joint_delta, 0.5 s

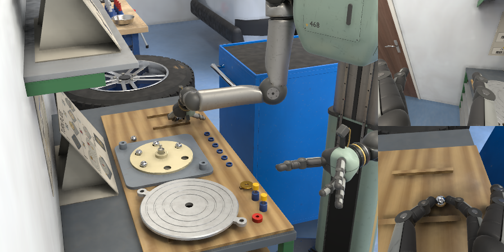R joints 7 -8 49 89 68 -34 86, 221 -633 31, -30 -64 -71, -92 40 2, 20, tips 0 -21 144, 23 96 134, 0 17 146, -23 97 134. L joints -15 2 18 121 -31 -16 99, 578 262 308, 97 -21 -7, -22 -97 -11, 126, tips 0 76 145, 23 -102 129, 0 -74 147, -23 -102 129. Torso joints 866. Base. Camera 1357 813 916, -57 -69 -45, -76 65 -4

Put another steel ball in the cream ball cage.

R474469449618522470384485t500514495i500487508m500480492r500490508 L500500500501500500501500t500500500i500500499r500500499 B500500500
